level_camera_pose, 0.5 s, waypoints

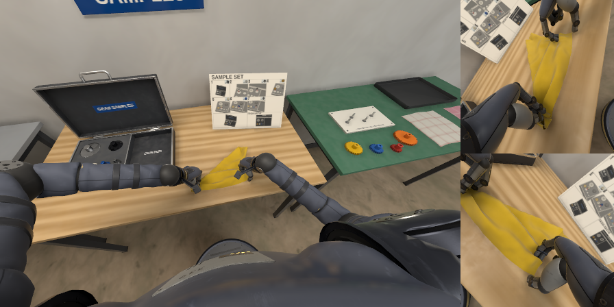R 78 663 346, 7 99 -13, -44 15 89, 40, tips 15 21 124, 22 77 124, 6 76 124, -10 41 66, -22 39 59. L -159 664 295, -7 99 -13, -47 -15 -87, 0, tips 13 -40 125, 25 -47 125, 6 -52 125, -10 -43 56, -22 -42 51. Base. Head -13 54. Camera 682, 0 81 58, 100 0 0
R519666336507599487456515589040t500500500i500500500m500500500r500500500l500500500 L460666324493599487453485413000t500500500i500500500m500500500r500500500l500500500 B500500500 E500500

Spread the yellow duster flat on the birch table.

R519660336507599488450514585037i501497502m500496501l501500500 Lt505476490i495509496m500510495r500500499l501501501
